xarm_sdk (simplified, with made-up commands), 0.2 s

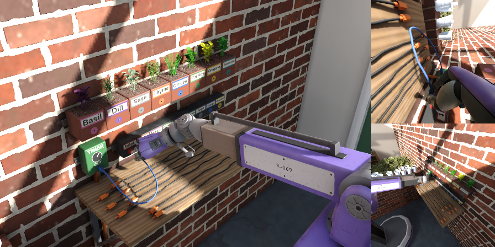R 789 37 89, 72 -8 -69, 11 99 -1, 0, tips 14 42 121, 15 65 123, 7 33 70, -8 29 64, -17 31 57. Base. Camera -41 696 878, 58 -62 -53, -73 -68 0
arm.set_servo_cartesian([788.5, 37.0, 89.4, -179.6, 46.3, 174.3])
arm.set_gripper_position(0)
arm.move_thumb(14.5, 41.6, 121.0)
arm.move_index(15.3, 64.8, 122.6)
arm.move_middle(7.1, 32.9, 70.2)
arm.move_ring(-7.7, 29.3, 64.2)
arm.move_little(-17.2, 31.3, 56.7)
base.move(0.0, 0.0, 0.0)

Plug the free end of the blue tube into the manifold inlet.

arm.set_servo_cartesian([803.8, 36.3, 89.4, -179.7, 46.5, 174.3])
arm.move_thumb(16.5, 49.7, 118.0)
arm.move_index(17.3, 55.8, 120.6)
arm.move_middle(7.1, 32.7, 69.9)
arm.move_ring(-7.8, 29.4, 62.7)
arm.move_little(-16.2, 31.3, 56.7)
